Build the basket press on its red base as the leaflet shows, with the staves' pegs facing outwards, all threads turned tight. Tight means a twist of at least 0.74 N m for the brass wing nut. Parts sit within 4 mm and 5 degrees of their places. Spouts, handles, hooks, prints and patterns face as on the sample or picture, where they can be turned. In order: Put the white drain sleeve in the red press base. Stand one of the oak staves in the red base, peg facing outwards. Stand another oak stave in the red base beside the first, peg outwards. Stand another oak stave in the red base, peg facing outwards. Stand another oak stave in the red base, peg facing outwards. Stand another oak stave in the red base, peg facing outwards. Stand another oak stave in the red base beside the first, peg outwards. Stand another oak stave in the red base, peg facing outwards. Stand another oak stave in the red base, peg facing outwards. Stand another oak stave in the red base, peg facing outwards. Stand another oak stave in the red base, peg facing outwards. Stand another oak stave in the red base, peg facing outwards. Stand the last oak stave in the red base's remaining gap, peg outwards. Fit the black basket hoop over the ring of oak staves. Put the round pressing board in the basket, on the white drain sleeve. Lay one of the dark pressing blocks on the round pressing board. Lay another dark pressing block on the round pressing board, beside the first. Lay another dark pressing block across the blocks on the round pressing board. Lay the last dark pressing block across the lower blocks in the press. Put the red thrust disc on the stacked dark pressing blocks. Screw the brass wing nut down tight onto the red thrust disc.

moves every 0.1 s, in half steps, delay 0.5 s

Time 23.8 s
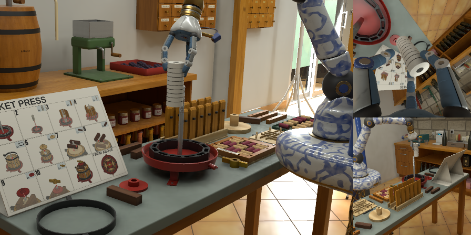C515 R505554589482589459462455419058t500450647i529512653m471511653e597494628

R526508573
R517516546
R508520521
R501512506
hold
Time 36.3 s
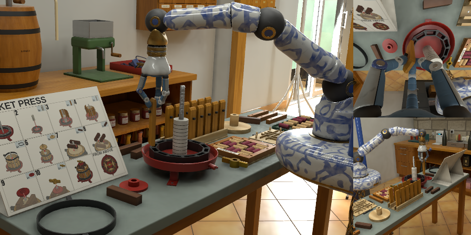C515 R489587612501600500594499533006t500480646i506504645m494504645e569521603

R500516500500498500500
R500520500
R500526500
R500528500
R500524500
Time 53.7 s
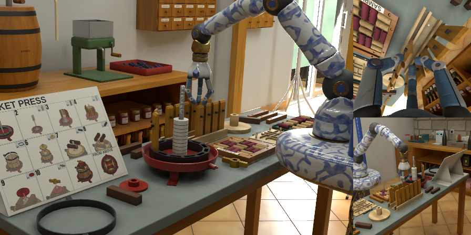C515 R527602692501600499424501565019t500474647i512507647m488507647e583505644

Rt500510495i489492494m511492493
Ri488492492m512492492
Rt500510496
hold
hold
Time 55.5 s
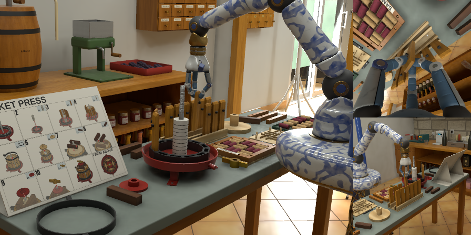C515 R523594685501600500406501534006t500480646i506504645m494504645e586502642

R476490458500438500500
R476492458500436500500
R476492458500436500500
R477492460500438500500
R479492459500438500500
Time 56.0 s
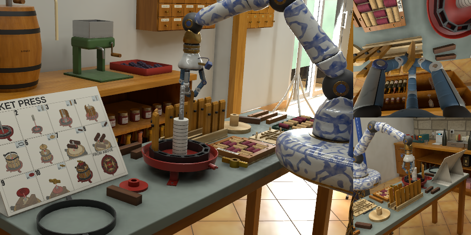C515 R517591674501600499402500480006t500480646i506504645m494504645e586502641

R477490460499438503500
R476490458498436501500
R477490460500436500500
R476492458500436500500e487508489
R479492459501438502500
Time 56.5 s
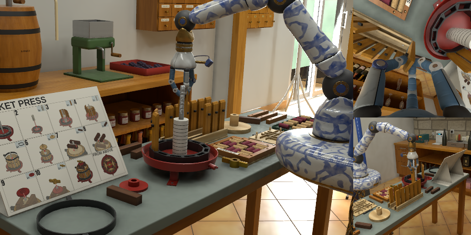C515 R510589662501600500435500424006t500480646i506504645m494504645e585503640

R478492457501436502500
R477492460500436500500
R477492460500438500500
R476494458501438502500
R476494458500438500500
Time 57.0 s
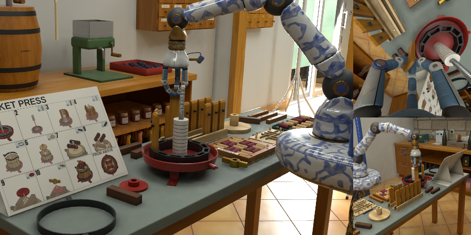C515 R504587652501600499485499401006t500480646i506504645m494504645e582505639

R478496462500440500500
R480502465500446500500
R489508476499464503500
R494514490498482501500
R498510497500494500500
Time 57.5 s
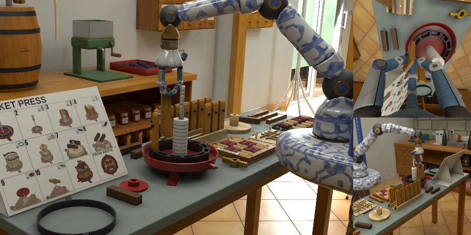C515 R498585641500600500544500410006t500480646i506504645m494504645e578508638

R499504498
hold
hold
R507506496502500503500
R513514490506498506500
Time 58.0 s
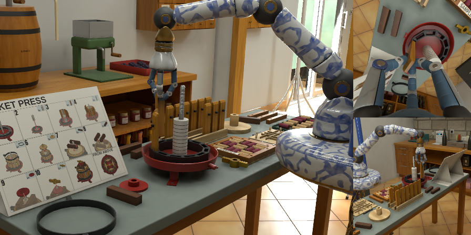C515 R493586633500600499576499436006t500480646i506504645m494504645e574512637

R511514491
R504514495503500501500
R500514500
R502516499
R502520499
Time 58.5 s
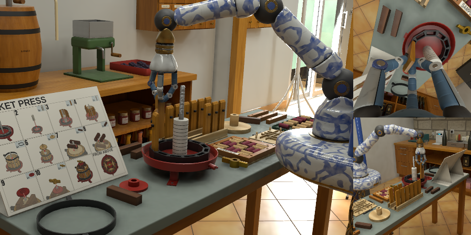C515 R494588632499600501577502436006t500480646i506504645m494504645e574511636

R500526500
R500528500
R500526500
R500514500
hold
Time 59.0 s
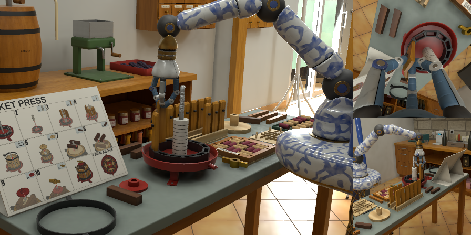C515 R495592631498600503577504436006t500480646i506504645m494504645e576510636

hold
Rt500495500i505503502m495503502
Rt500496499
Rt500496499i505503502m495503502
Rt500495499i504502501
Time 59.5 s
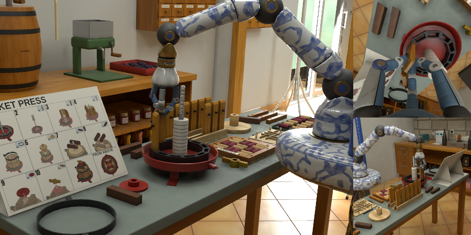C515 R495598631498600503577503436006t500480646i506504645m494504645e574511636

R501500502t500492500
Rt500491501i501500500
R500500500t500492502
Rt500495501
hold
hold
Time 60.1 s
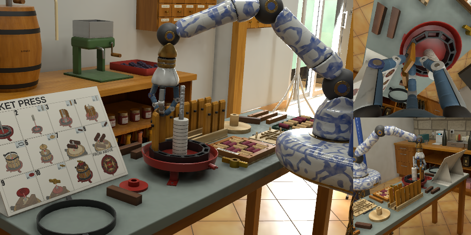C515 R495598631498600503577504436017t500475645i510507646m489507647e574511636

hold
R500478500
R501458502500502500500
R513450511500516500500
R525452523498534501500
R533464534498550501500
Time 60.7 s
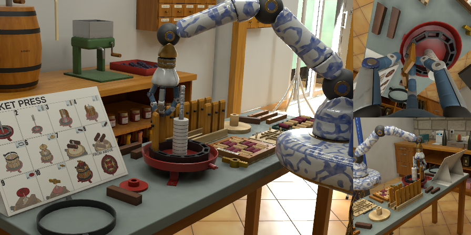C515 R495598631498600503577504436025t500465646i512507647m489507647e574511636

R539478540498560501500
R541488543497564499500
R543492542496564500500
R541498543497564502500
R541500543498564501500
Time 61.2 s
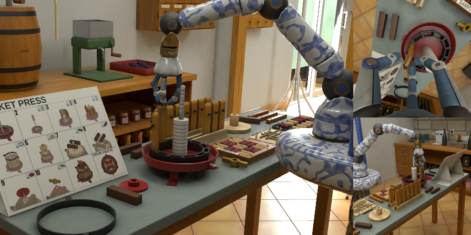C515 R498589634497600503568504427025t500465646i512507647m489507647e579507636

R539500544497564499500
R538502545497564499500
R536504546497564499500
R533504545497564499500e514492496
R530504547499564498500
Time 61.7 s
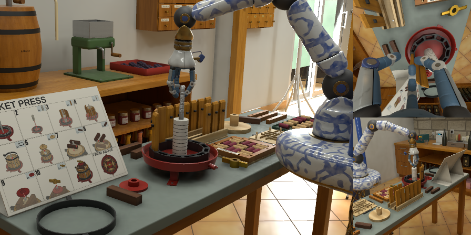C515 R509585645497600502515502401025t500464646i512507647m489507647e588499637

R528506548499564498500
R527508551497564499500
R526508552498564501500
R523508551500564500500
R520510551499564498500
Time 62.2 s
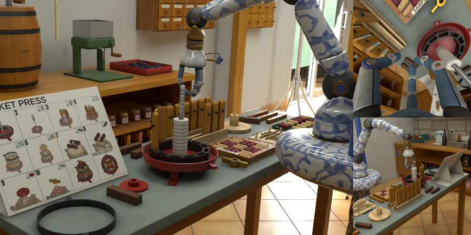C515 R519586658498600501454500411025t500464646i512507647m489507647e595496637

R518512554497564499500
R517512557498564501500
R515512558500564500500
R513514555500564500500
R513514555499564498500
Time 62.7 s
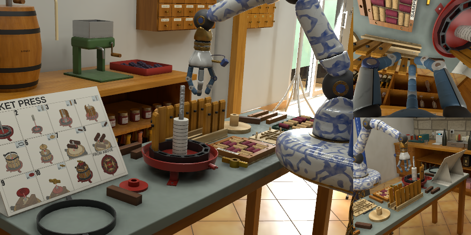C515 R526588671499600501411499454025t500464646i512507647m489507647e596495639

R514514556499562498500
R511516556500562500500
R512518549500556500500
R508518534500540500500
R505518520500522500500
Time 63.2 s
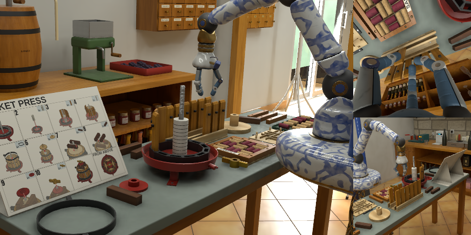C515 R531592687500600500401500514025t500465646i512507647m489507647e593498643

R502510508
R501502502
hold
hold
R499514498t500505500
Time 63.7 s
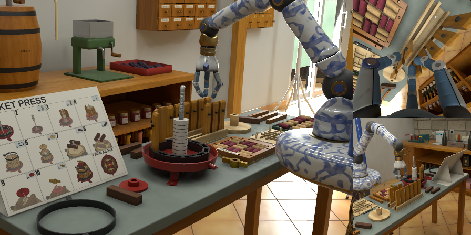C515 R534596700500600499421501562025t500465646i512507647m489507647e588502648

R499530498502502499500t500511500
R500538500t500511500e483512498
R502538499t500512500
R503534498t500512500
R503526498t500504500i498499499m501499499
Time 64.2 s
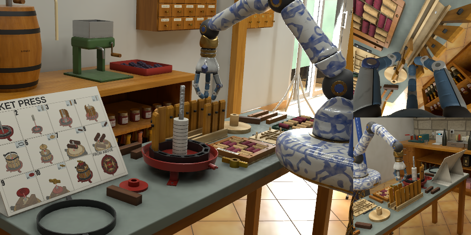C515 R534598701500600499424501565025t500465646i512507647m489507647e588503649

R502514499t500502498i492495497m508495496
Rt500505496i487492493m514491493
Rt500510495i486491492m515490492
Rt500511495i490493494m510493494
Ri488493492m512492492
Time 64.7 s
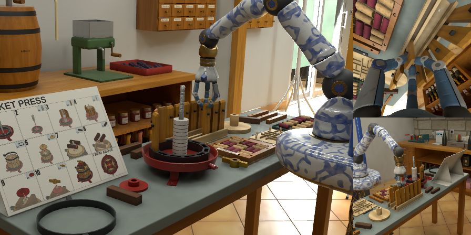C515 R535607700501600500424501565014t500480647i512507647m489507647e584506649

hold
hold
R500480500
R500458500
R501446497500498500500
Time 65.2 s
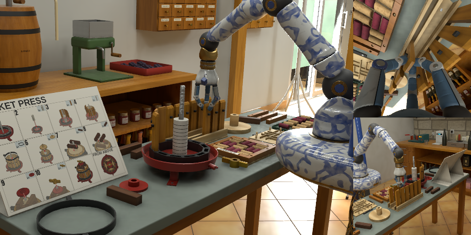C515 R535609700501600500424501565006t500481646i506504645m495504645e584506649

R497446495500492500500
R489456481500476500500t500510496
R482466464500458500500
R477476453500444500500
R475482450500438500500
R474486451499438498500
